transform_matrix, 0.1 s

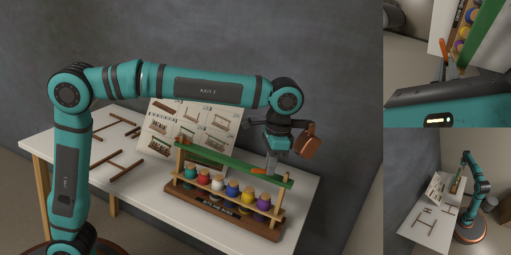R 342 -546 255, 0 -4 -100, 85 53 -2, 9. Camera -428 -718 735, 78 45 -44, 54 -84 10
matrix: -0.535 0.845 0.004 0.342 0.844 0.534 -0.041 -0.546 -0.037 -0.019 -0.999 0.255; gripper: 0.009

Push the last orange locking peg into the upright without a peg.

matrix: -0.339 0.941 0.001 0.365 0.941 0.339 -0.022 -0.609 -0.021 -0.006 -1.000 0.247; gripper: 0.000
